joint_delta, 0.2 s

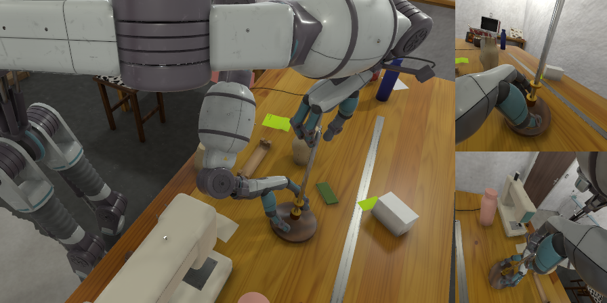R joints 109 5 -109 53 118 -115 -164, 741 -7 1120, 0 1 -100, -87 -50 0, 22, tips 22 37 153, 30 79 155, 6 79 154. L joints 90 12 -130 91 16 -86 -172, 735 -5 818, 68 -26 -68, -48 -87 -15, 64, tips 22 -15 153, 30 -100 155, 6 -100 155. Torso joints 546. Base. Camera 657 -584 1602, -14 70 -70, 97 23 3

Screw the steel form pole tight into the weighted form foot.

R501497498498496497500501t500500500i500500500m500500500 L498498498495499505498504t492505500i500500500m500502500 T499 B500500500
